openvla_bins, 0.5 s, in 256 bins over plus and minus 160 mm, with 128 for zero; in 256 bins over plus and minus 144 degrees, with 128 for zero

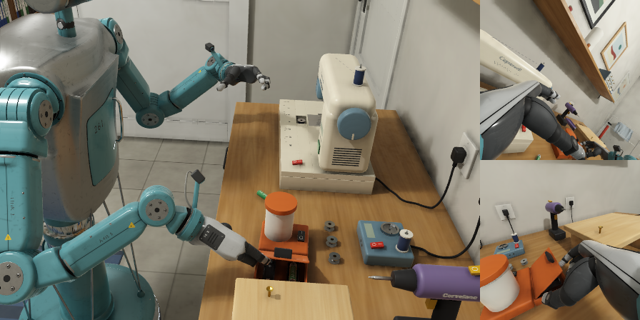R 26 184 923, 54 35 77, 64 42 -64, 42, tips 15 8 124, 15 86 125, 6 44 74. L 5 -200 1209, -15 55 -82, -97 7 22, 96, tips 15 12 123, 21 -106 124, 4 -106 125. Camera 728, 3 -84 -53

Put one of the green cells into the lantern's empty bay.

131 95 145 128 114 121 112 128 128 128 128 128 128 128 128 128 128 128 128 128 128 128 255 128 128 128 128 128 128 128 128 128
